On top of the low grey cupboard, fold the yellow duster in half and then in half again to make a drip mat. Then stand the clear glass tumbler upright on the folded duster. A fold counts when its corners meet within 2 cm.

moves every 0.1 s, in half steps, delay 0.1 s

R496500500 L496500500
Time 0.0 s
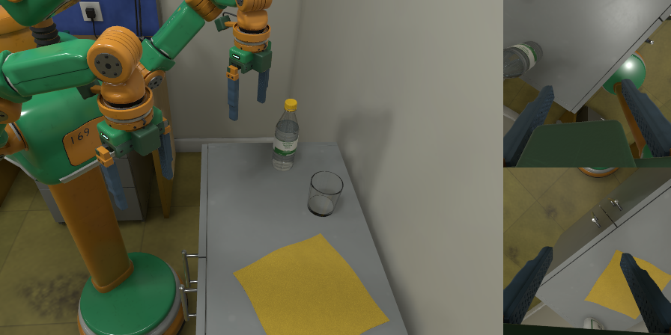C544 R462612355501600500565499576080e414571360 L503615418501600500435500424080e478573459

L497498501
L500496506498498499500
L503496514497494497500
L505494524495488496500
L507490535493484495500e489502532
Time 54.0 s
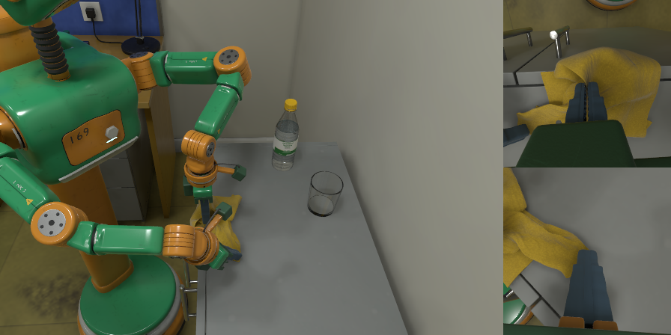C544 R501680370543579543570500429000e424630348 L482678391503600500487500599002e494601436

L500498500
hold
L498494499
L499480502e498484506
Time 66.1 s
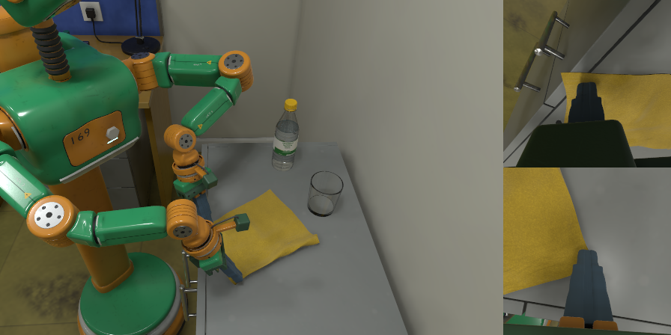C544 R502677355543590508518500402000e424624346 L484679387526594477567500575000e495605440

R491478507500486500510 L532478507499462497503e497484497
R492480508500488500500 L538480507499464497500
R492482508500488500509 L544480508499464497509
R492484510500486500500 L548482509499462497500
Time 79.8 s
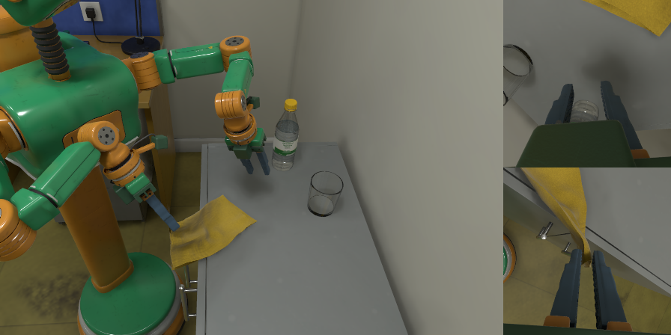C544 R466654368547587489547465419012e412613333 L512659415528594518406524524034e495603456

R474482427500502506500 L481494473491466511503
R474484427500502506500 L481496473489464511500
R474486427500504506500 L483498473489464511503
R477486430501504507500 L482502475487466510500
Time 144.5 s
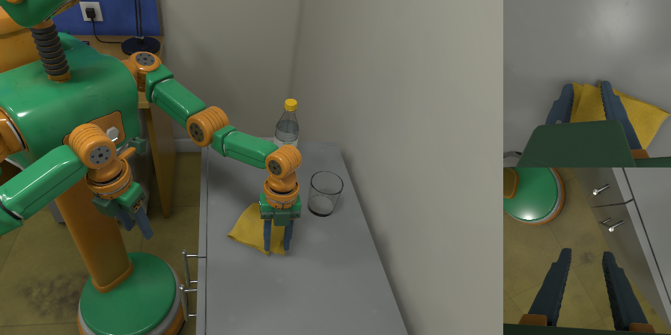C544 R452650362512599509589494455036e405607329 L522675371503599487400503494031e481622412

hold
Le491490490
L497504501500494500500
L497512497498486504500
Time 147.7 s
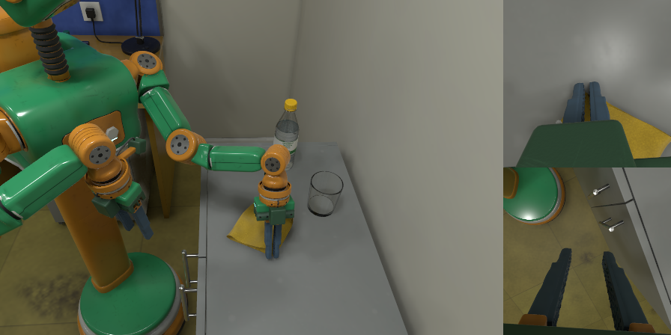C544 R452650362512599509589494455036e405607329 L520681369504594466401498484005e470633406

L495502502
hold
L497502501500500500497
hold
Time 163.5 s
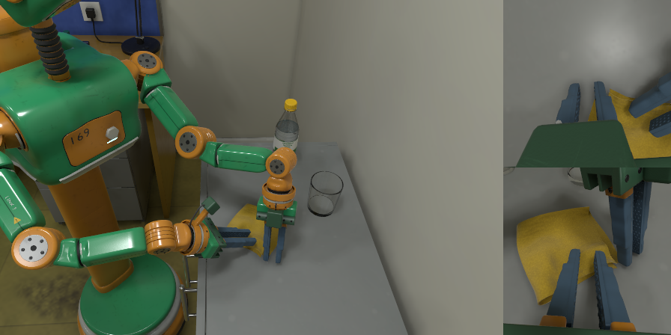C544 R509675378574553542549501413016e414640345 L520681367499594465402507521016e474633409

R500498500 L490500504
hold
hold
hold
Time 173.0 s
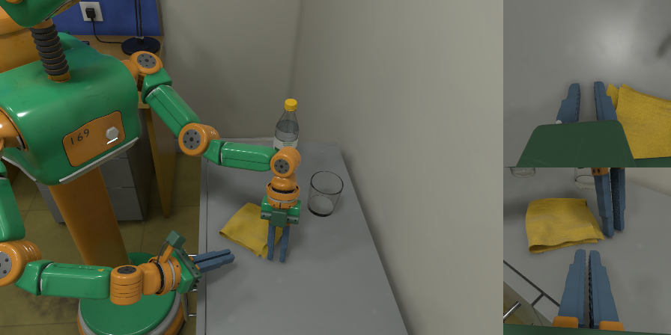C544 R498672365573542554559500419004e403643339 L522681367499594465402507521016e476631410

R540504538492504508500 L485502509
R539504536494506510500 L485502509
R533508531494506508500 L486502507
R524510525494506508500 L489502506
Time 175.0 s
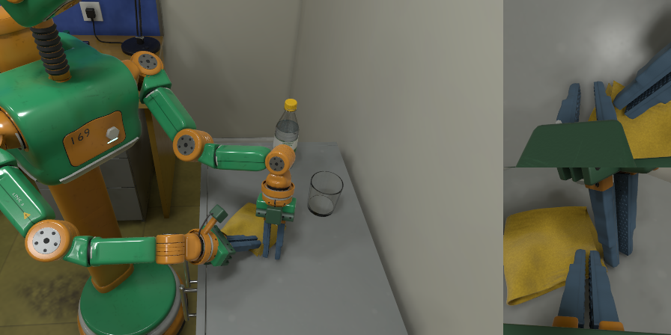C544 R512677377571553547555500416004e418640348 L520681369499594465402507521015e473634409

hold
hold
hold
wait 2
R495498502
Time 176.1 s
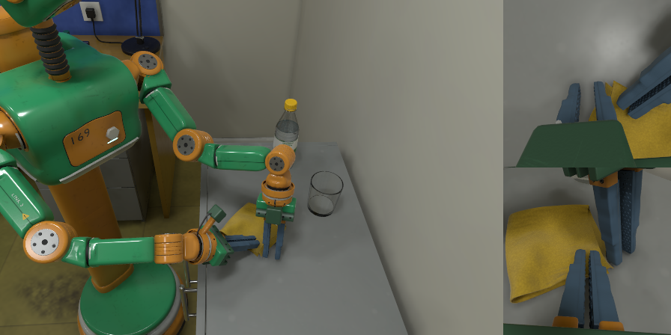C544 R511677377571553547555500416004e417640347 L520681369499594465402507521015e473634409

R492500503
R492500503
R492500503
R492502503
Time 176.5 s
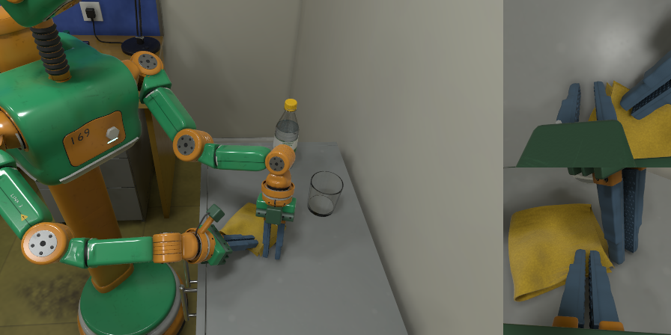C544 R510678378571553547555500416004e416640346 L520681369499594465402507521015e473634409

hold
R495502502
hold
hold
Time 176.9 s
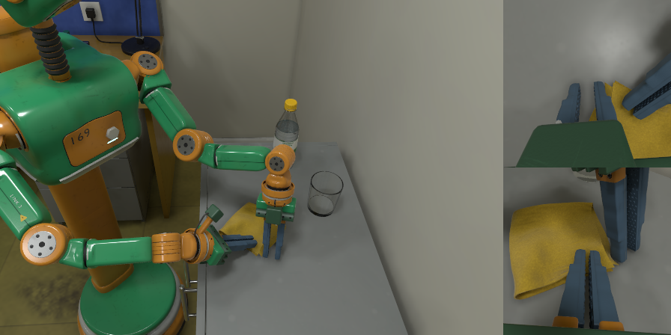C544 R510678378571553547555500416004e416641346 L520681369499594465402507521015e473634409

hold
L499484502500500500500
L501466503497498501504
L504450510490488503500
L504448521481480503505
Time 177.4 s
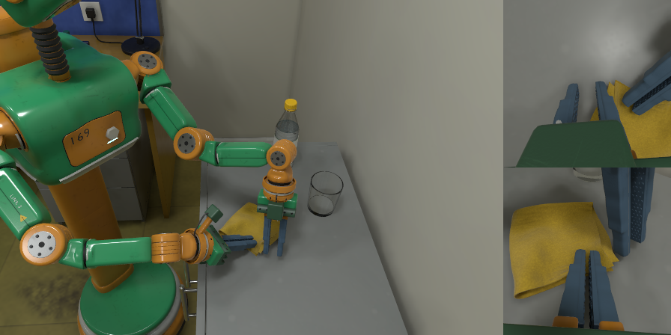C544 R510678378571553547555500416004e416641346 L521675370500593462402507517019e473633409

L504452528477472503500
L506460528477470503505
L508468529480468502500
L509472530480466501505
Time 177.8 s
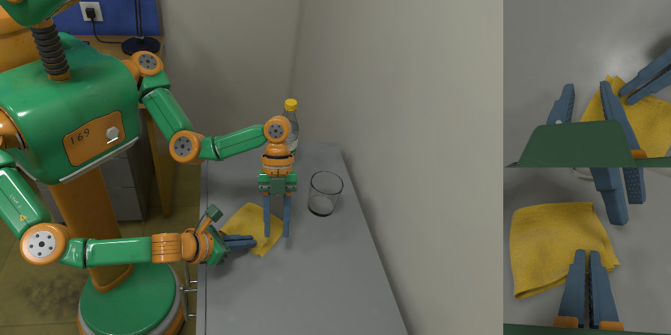C544 R510678378571553547555500416004e416641346 L522667375506586449400507499029e471635408

L509474530481466499500e484504491
L511476531483466499504e484504491
L514480529486466498500e487514501
L514482529486464498506e489524511
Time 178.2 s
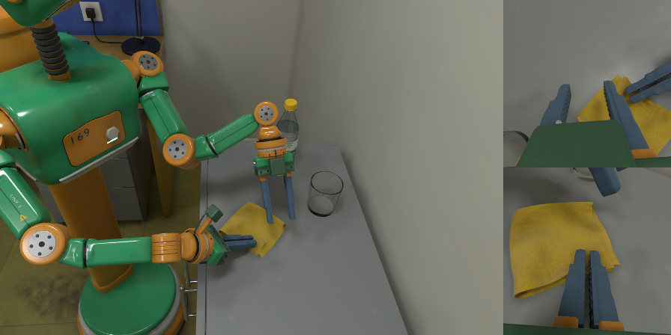C544 R510678378571553547555500416004e416641346 L525661382523578441405505470038e467638407

L514482529486464497500e488530514
L513484531487464495505e486532514
L513486531489464495500e485532515
L514488529489464495505e484530517
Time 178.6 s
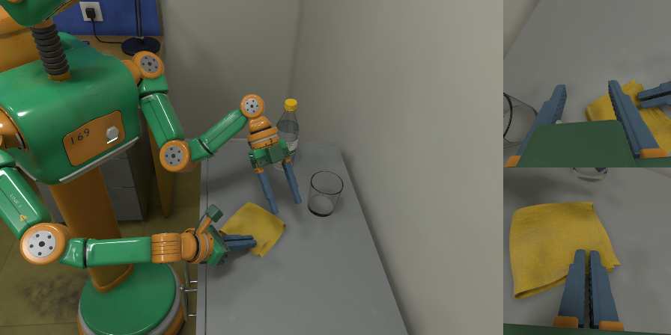C544 R510678378571553547555500416004e416641347 L528658387538572442414504449049e464643409

L516488530492462494500e483530519
L515490532492462494505e483530521
L513492531493464495500e485528522
L513492531493462495505e485526522
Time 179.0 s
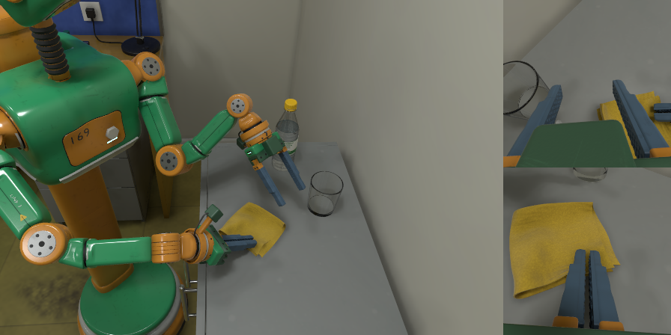C544 R510678378571553547555500416004e416641347 L532656394557566452434503425059e460651414

L513492531493462495500e486526523
L513492531494462493506e489524526
L513494531496464494500e494520526
L513494531496462494505e496516524
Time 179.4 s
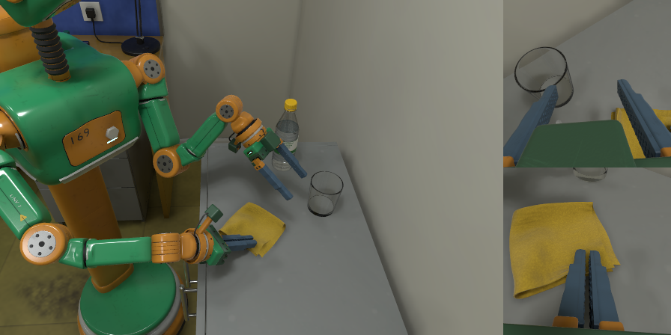C544 R510678378571553547555500416004e416641347 L534655400570562465454502411070e458655418

L513494531495462496500e503514525
L513496531497462497505e504508517
L513498531497464497500e504504510
L511498526499468497500e508502508
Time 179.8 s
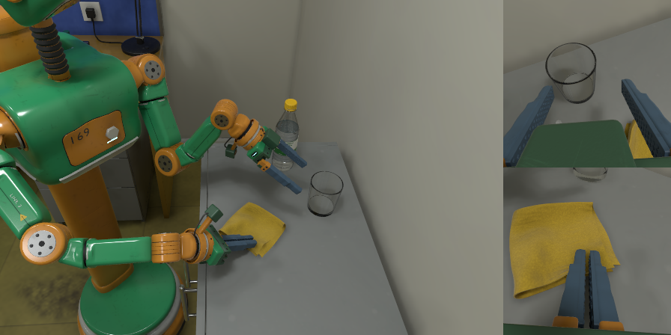C544 R510678378571553547555500416004e416641347 L538654407579559486483500402080e458658423

L506498518499480497500
hold
L497498501500498500500
hold
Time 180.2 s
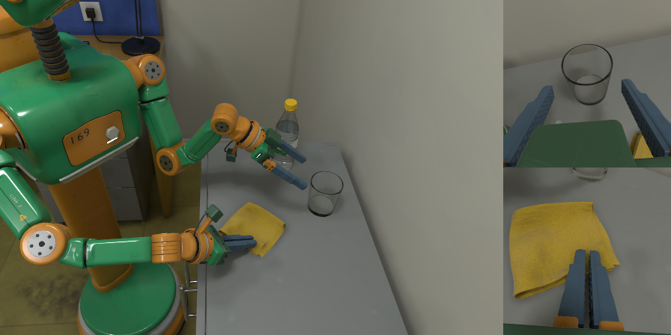C544 R510678378571553547555500416004e416641347 L539654410581558493492500400080e459658424

hold
hold
L497500501
hold
L500502500
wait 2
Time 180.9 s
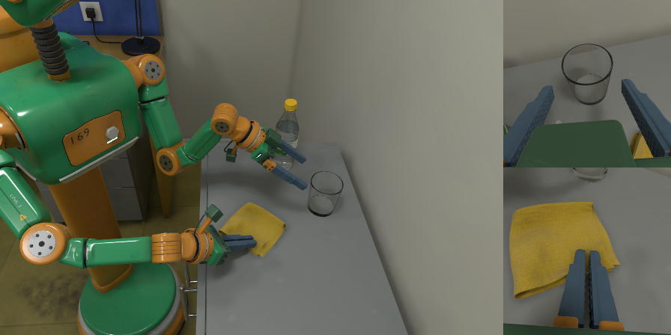C544 R510678378571553547555500416004e416641347 L539654410581559494492500400080e459658423

L497498501
hold
L500510500
L510528497
L519544495
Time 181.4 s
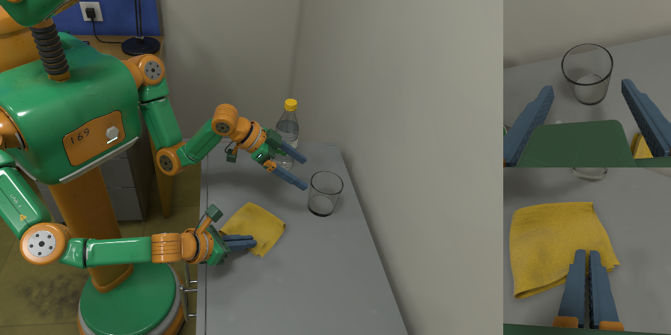C544 R510678378571553547555500416004e416641347 L540655410581559494492500400080e458658424

L530548495
L538546496
L545542495
L547538496
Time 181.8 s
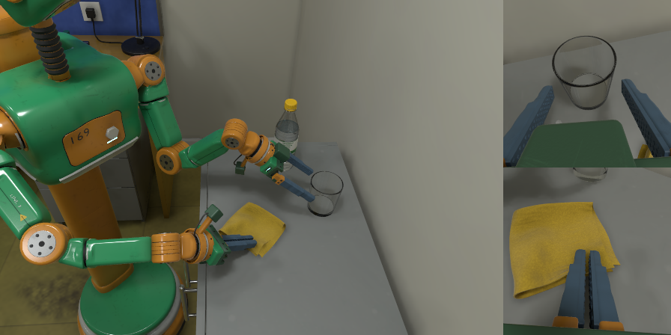C544 R510678378571553547555500416004e416641347 L546664408581559494492500400080e458659426

L542532498
L533524498
L524518499
L514512497
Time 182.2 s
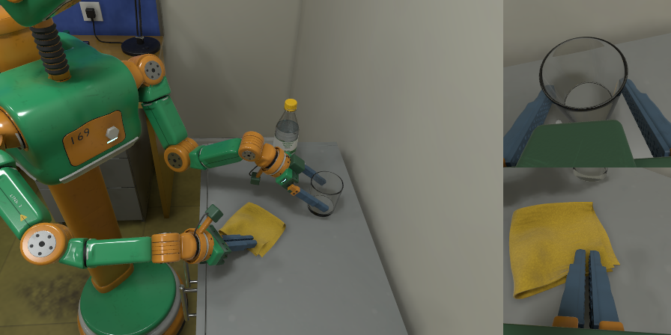C544 R510678378571553547555500416004e416641347 L556672408581559494492500400080e464658428

L504504500
hold
L497498501
L498500499500500500460
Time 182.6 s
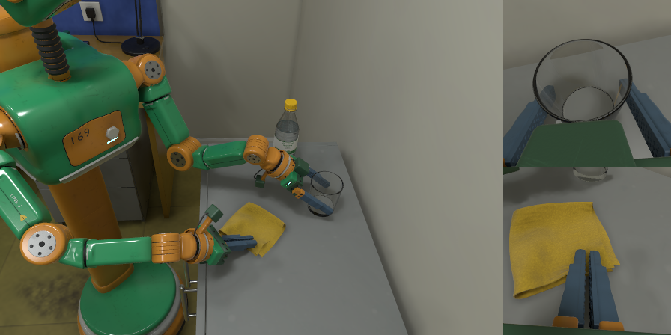C544 R510678378571553547555500416004e416641347 L557673408581559494492500400080e464658428

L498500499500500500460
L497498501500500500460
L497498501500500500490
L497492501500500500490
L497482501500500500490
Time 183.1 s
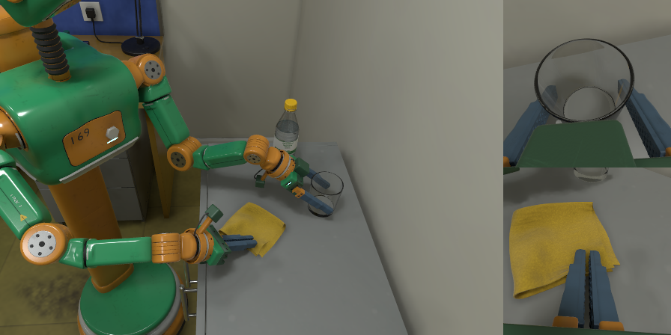C544 R510678378571553547555500416004e416641347 L558673408581559494492500400075e464658428

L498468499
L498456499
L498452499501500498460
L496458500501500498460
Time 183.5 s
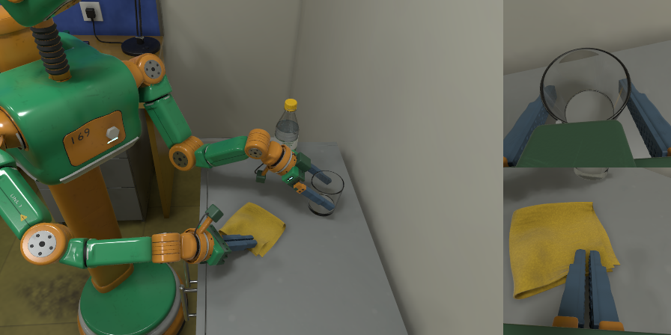C544 R510678378571553547555500416004e416641346 L558668407580559494492500400078e466656427

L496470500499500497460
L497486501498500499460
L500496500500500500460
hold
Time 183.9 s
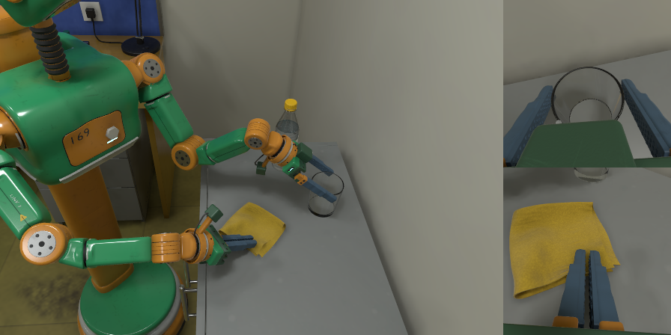C544 R510678378571553547555500416004e416641347 L557662408581559493492499400080e468654425

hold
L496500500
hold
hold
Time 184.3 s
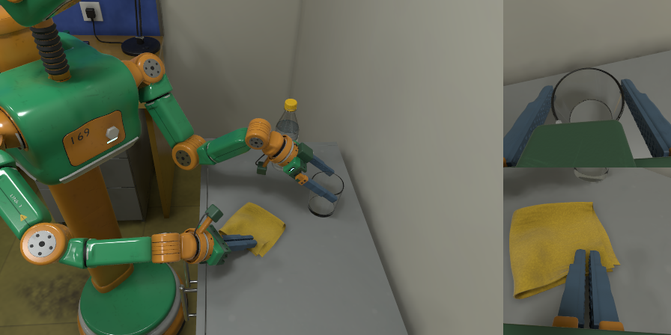C544 R510678378571553547555500416004e416641347 L558662408581559494492500400079e468654425

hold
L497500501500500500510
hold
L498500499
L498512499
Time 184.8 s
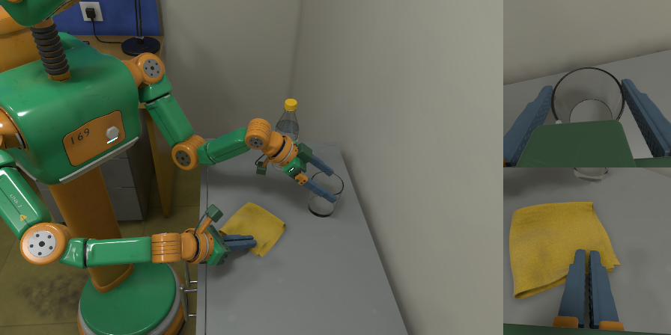C544 R510678378571553547555500416004e416641347 L558662408580559494492500400080e468654425

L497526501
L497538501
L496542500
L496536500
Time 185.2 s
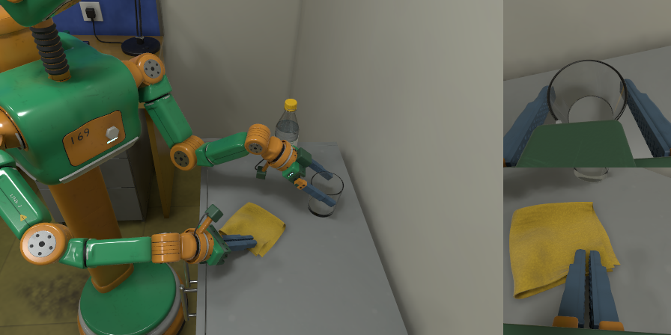C544 R510678378571553547555500416004e416641347 L558667408580559494492500400080e466656426

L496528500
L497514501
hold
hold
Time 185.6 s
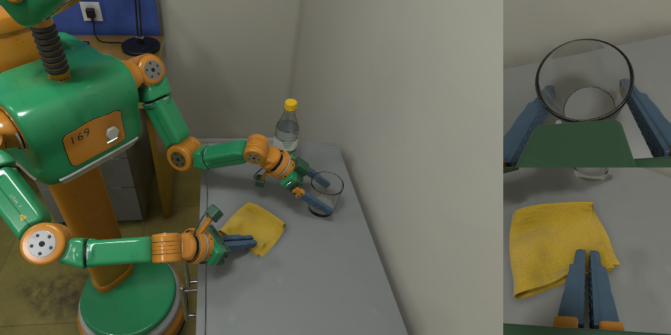C544 R510678378571553547555500416004e416641347 L558673408581559494492500400080e464657428

L498498499500500500460
L498500499500500500460
L498500499500500500460
L497500501500500500490
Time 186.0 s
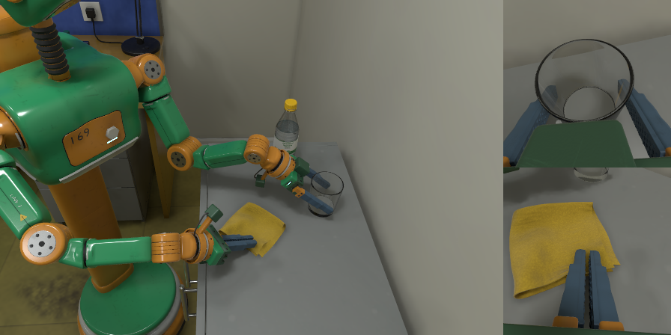C544 R510678378571553547555500416004e416641347 L558673408580559494492500400075e464657428

L497498501500500500490
L497490501500500500490
L498478499
L498462499
L496454500
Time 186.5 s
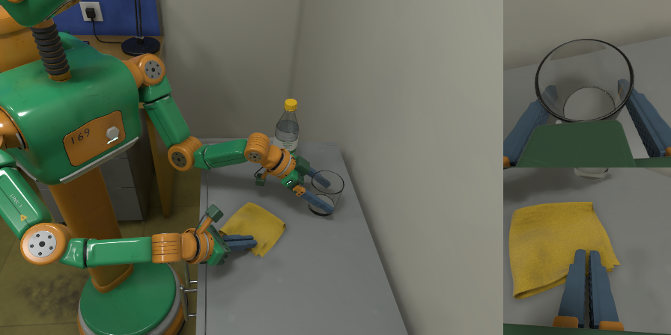C544 R510678378571553547555500416004e416641347 L558671408580559494492500400075e465657427

L496454500
L497460501
L498474499
hold
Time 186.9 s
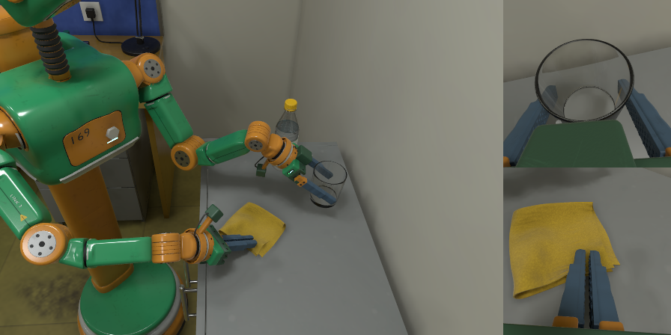C544 R510678378571553547555500416004e416641346 L557663408580559494492500400075e468655425

hold
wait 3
L496496498
hold
hold
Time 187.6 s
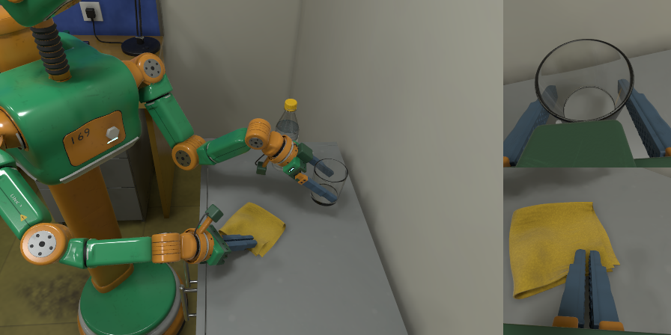C544 R510678378571553547555500416004e416641346 L558662407580559494492500400075e468654425

hold
L477498493501514498500
L457496484501528498500
L444496479500538500500
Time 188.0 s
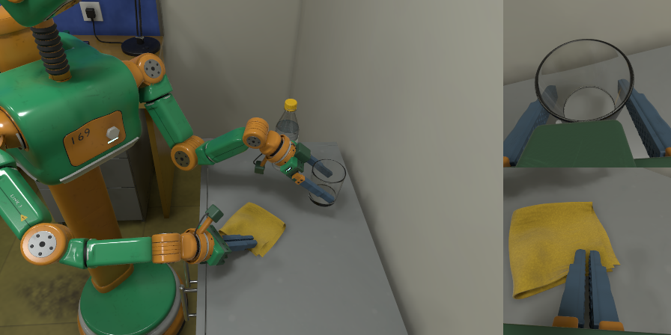C544 R510678378571553547555500416004e416641346 L555662406580559489486500401075e467655426

L441496476500540500500
L441498476500540500500
L439498475500540500500
L437496474500540500500
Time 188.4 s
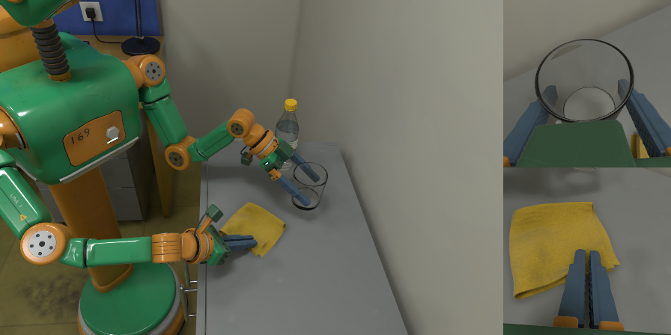C544 R510678378571553547555500416004e416641347 L542661401573559464456500410075e461661432

L437496474500540500500
L437498474500540500500
L439498475500540500500
L443498476500540500500
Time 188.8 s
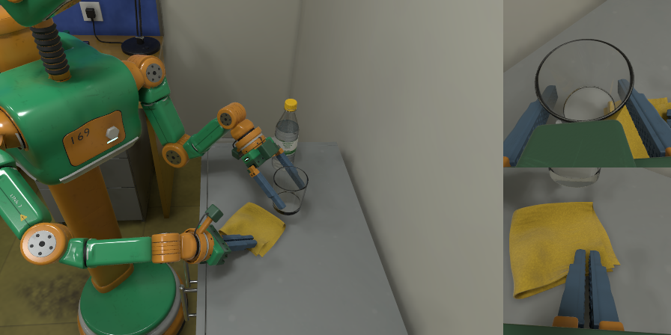C544 R510678378571553547555500416004e416641347 L531661396562559447435500424075e459662436

L445500477500540500500
L446500478500540500500
L447502481500542500500
L453504483500540500500
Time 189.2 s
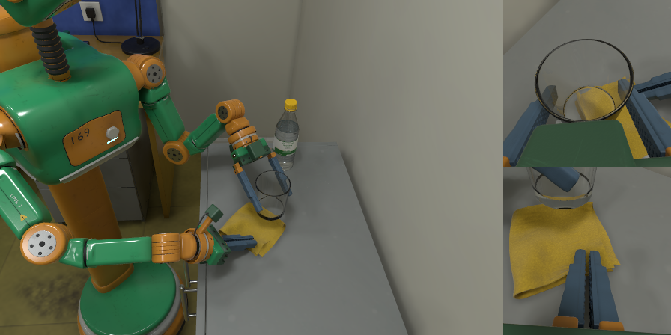C544 R510678378571553547555500416004e416641347 L519662391542559431414500449075e459663441

L459506483500540500500
L463508485500540500500
L468508489500538500500
L477506493500532500500e522492524
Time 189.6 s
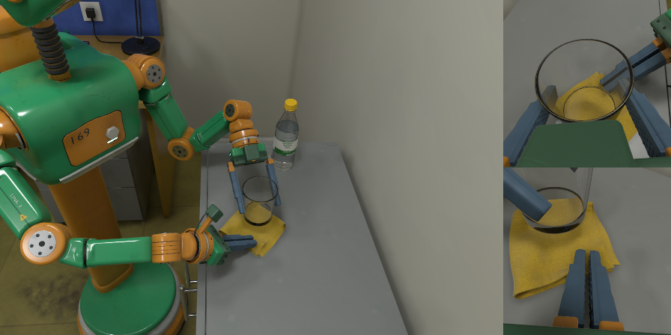C544 R510678378571553547555500416004e416641347 L512663388523559422404500472075e461663444

L484506496500522500500e519492523
L492504499500512500500
hold
hold
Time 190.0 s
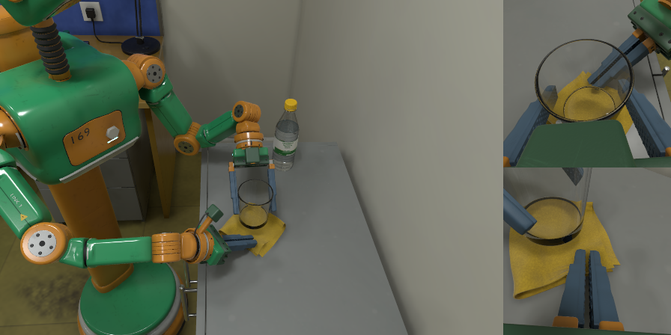C544 R510678378571553547555500416004e416641347 L510665387511559420401500486075e465661447

hold
L496506500
L494514498
L494516498
L496516498
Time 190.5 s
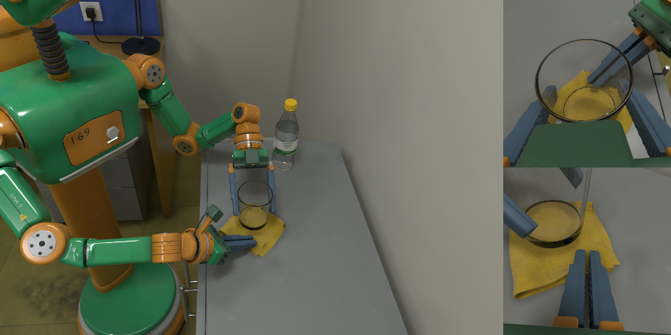C544 R510678378571553547555500416004e416641347 L510666387512559420401500485075e464662448

L497516501
L497514501
L497510501
L496508500
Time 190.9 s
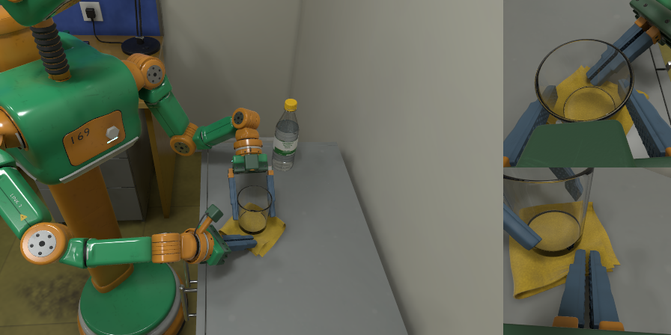C544 R510678378571553547555500416004e416641347 L510670386512559420401500486075e462663448

L496506500
L498504499
hold
L497500501
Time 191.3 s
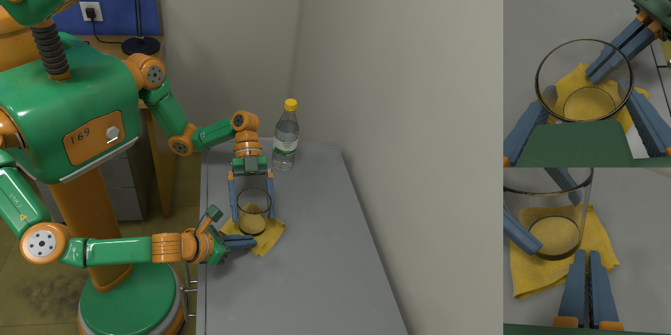C544 R510678378571553547555500416004e416641347 L510672386512559420401500486075e461663449

hold
hold
L498500499
L498502499
hold
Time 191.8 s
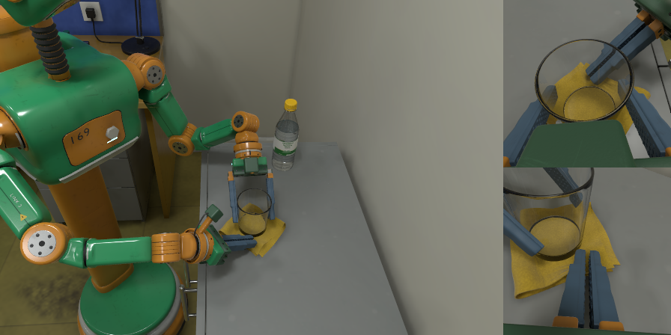C544 R510678378571553547555500416004e416641347 L510672386512559420401500486075e461663449

R496498500
R496490498 L497500501
R494480493
R482470482502498496500
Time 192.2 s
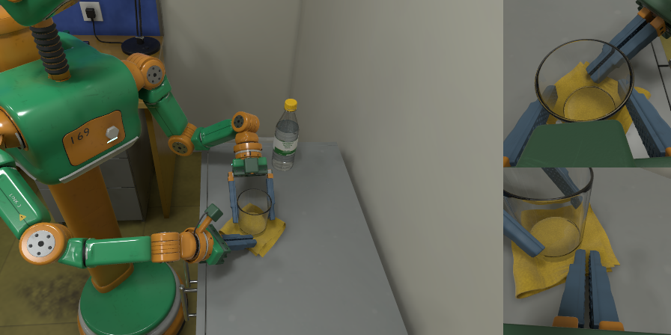C544 R509677378571553547555500416004e416640346 L510672386512559420401500486075e461663449

R470468468505496493500
R457474456506494490500
R450480447509494489500
R449486445510494487500
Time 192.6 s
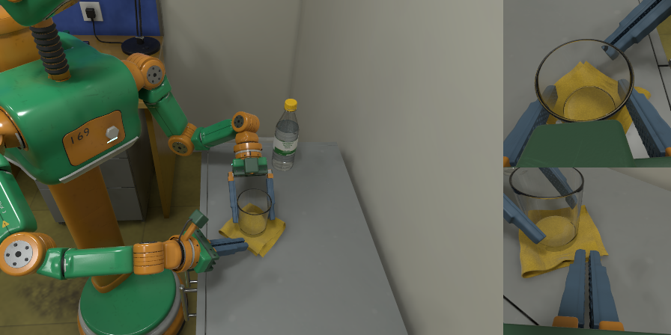C544 R503672370572548550557500418004e409640341 L510672386512559420401500486075e461663449

R450490447509494489500
R458496455506494490500
R469498466506496492500
R482498482
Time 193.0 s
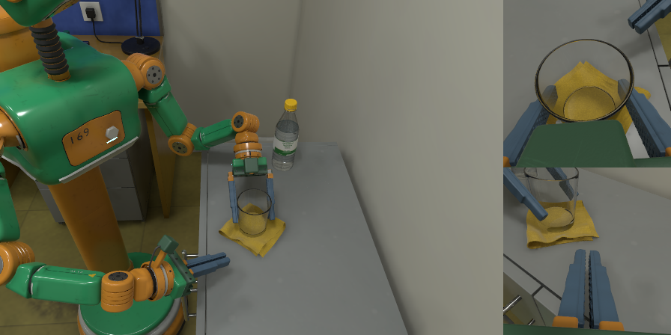C544 R494670360574539555560500420004e400643337 L510672386512559420401500486075e461663449

hold
R497500501500498500500
hold
hold
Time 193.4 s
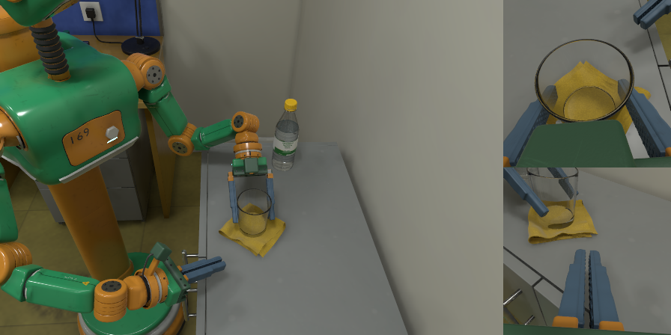C544 R493670358574537556561500421004e399643337 L510672386512559420401500485075e461663449

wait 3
R500500500
hold
hold
R497500501
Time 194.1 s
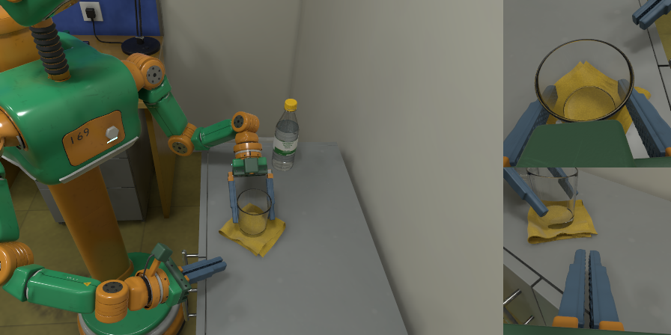C544 R493670358574537556561500421004e399643337 L510672386512559420401500485075e461663449

hold
L497500501500500500510
hold
L498500499
hold
